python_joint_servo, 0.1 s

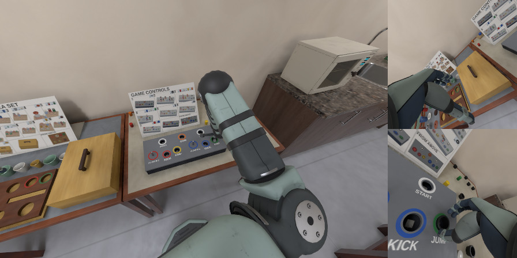R joints 118 1 -21 112 2 25 34, 473 -386 886, -1 -1 -100, 77 -64 0, 39, tips 13 13 105, 20 64 105, 6 65 105, -9 34 51. L joints 161 67 55 119 81 -9 -41, 438 332 1196, 1 1 -100, -100 -1 -1, 81, tips 13 10 103, 18 -89 104, 3 -89 105, -11 -90 102. Torso joints 788. Base. Head -30 49. Camera 122 -37 1518, 57 -32 -76, -49 -87 0
right.servo_j([2.060, 0.021, -0.371, 1.962, 0.035, 0.430, 0.593])
right.gripper.move(0.039)
right.move_thumb(0.013, 0.013, 0.105)
right.move_index(0.020, 0.064, 0.105)
right.move_middle(0.006, 0.065, 0.105)
right.move_ring(-0.009, 0.034, 0.051)
left.servo_j([2.808, 1.167, 0.956, 2.069, 1.411, -0.151, -0.724])
left.gripper.move(0.081)
left.move_thumb(0.013, 0.010, 0.103)
left.move_index(0.018, -0.089, 0.104)
left.move_middle(0.003, -0.089, 0.105)
left.move_ring(-0.011, -0.090, 0.102)
torso.move(0.788)
base.move(0.000, 0.000, 0.000)
head.move(-0.516, 0.858)

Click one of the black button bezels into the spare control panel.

right.servo_j([2.066, 0.023, -0.374, 1.967, 0.032, 0.430, 0.589])
right.gripper.move(0.023)
right.move_thumb(0.013, 0.023, 0.105)
right.move_index(0.020, 0.055, 0.105)
right.move_middle(0.006, 0.057, 0.105)
right.move_ring(-0.008, 0.034, 0.055)
